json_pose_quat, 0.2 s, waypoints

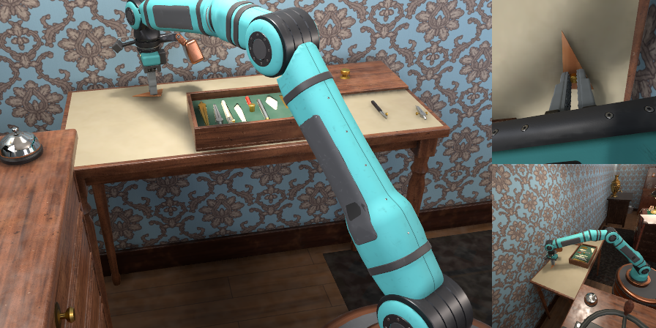R 1007 157 24, 0 0 -100, 97 -24 0, 11. Camera -411 651 688, 74 -42 -53, -50 -87 -2
{"arm": {"position": [1.007, 0.157, 0.024], "rotation": [0.000, 0.788, 0.616, 0.002], "gripper": 0.011}}

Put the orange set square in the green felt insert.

{"arm": {"position": [0.995, 0.149, 0.050], "rotation": [-0.001, 0.787, 0.617, 0.002], "gripper": 0.008}}
